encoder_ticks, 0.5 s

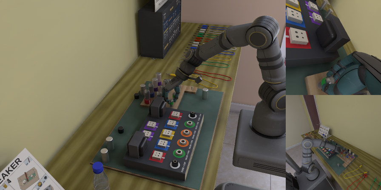R joints -29 15 -46 120 65 42 -96, 472 -8 57, 0 0 -100, 82 57 0, 14, tips 13 24 105, 18 51 106, 3 51 105. Torso joints 460. Base. Camera 194 988 781, 32 -77 -55, -94 -35 -5
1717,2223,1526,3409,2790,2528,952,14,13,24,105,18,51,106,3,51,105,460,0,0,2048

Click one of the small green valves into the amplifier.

1654,2131,1496,3395,2639,2523,1106,0,14,33,103,17,45,104,3,48,104,460,0,0,2048
